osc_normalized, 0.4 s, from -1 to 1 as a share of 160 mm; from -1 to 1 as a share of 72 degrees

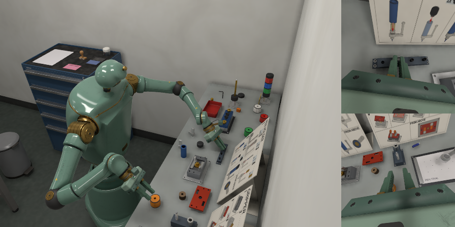R 502 -353 159, 74 0 -67, 0 -100 0, 26. L 706 178 32, 69 -21 -70, -27 -96 2, 7. Base. Camera 910 -1028 1157, -32 74 -59, 93 37 -4

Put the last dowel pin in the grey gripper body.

[0.000, 0.000, 0.000, 0.000, 0.000, 0.000, 0.53, 0.000, 0.002, 0.097, 0.000, 0.000, 0.000, 0.99, 0.000, 0.000, 0.000]
